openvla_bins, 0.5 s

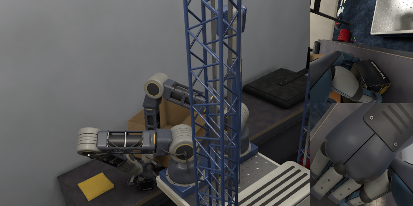R -53 390 1791, 26 75 61, -95 31 2, 72, tips 14 -4 104, 18 80 105, 3 80 105, -10 79 102. L -42 412 1743, -6 71 70, -98 9 -17, 68, tips 12 3 104, 18 -78 105, 4 -79 105, -10 -76 102. Camera 1242, -11 -86 -49

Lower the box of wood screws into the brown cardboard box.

126 121 124 128 128 128 159 128 142 127 128 120 128 128 123 128 128 125 129 127 120 124 128 128 128 151 128 112 127 127 139 129 128 135 128 128 130 128
